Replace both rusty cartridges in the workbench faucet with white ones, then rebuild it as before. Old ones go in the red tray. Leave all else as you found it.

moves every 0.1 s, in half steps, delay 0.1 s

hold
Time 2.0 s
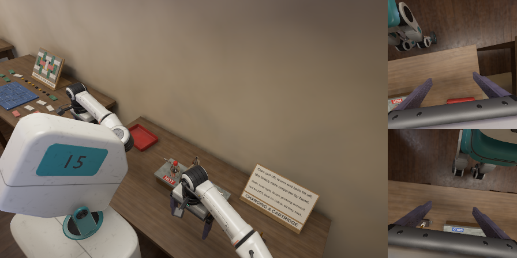C541 R512705354500600500420500560128e555650293 L390705456500600500420500560128e444655406

Le500512506
Le501532514
Le499540518
Le498544520
hold
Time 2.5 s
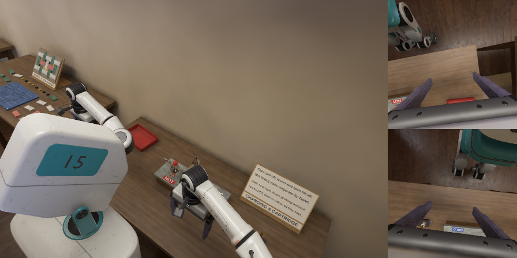C541 R512705354500600500420500560128e555650293 L390705456500600500420500560128e444660409

hold
hold
B503500500
B513500498
B528500496
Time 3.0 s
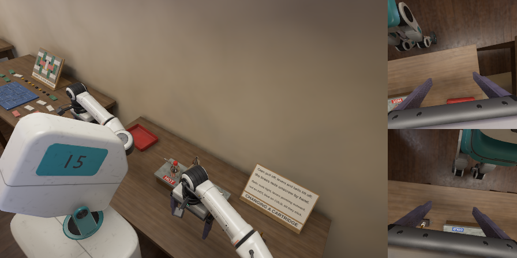C541 R512705354500600500420500560128e555650293 L390705456500600500420500560128e444664411

B542500495
B551500494
B552500493
B546499494
B534499495
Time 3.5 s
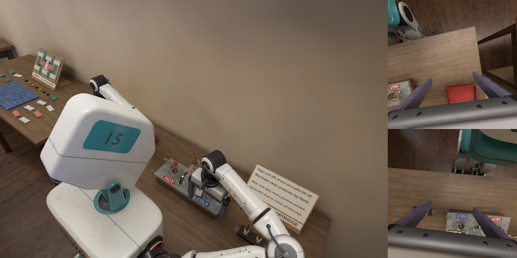C541 R528706372500600500421500562128e568650309 L409705477500600500422500562128e460664428

B518500497
hold
hold
hold
hold
